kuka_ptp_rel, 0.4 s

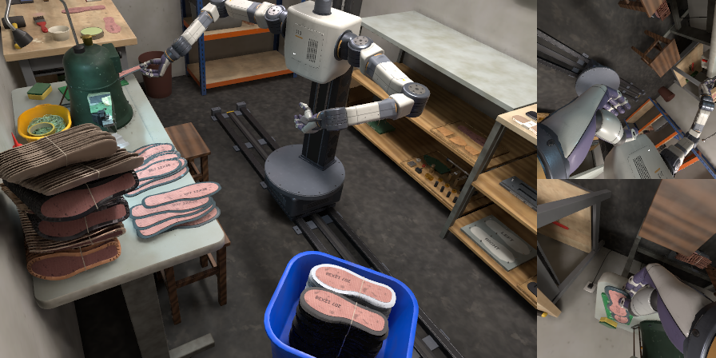R joints 61 87 -83 99 -151 47 84, 537 -647 791, 78 -63 -4, -2 4 -100, 0, tips 15 38 124, 21 53 125, 5 53 125, -13 47 122, -28 49 109. L joints 73 70 -76 96 -38 86 -97, 434 226 907, -45 -89 7, -8 12 99, 39, tips 15 -20 125, 21 -74 125, 4 -74 125, -13 -75 121, -28 -77 109. Torso joints 538. Base. Camera 1518 999 1706, -58 -48 -65, -68 73 6

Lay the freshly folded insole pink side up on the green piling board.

R: PTP_REL {A1 -1.08, A2 -3.04, A3 -0.25, A4 -4.32, A5 -1.09, A6 -1.77, A7 0.69}
L: GRIP(39.1)
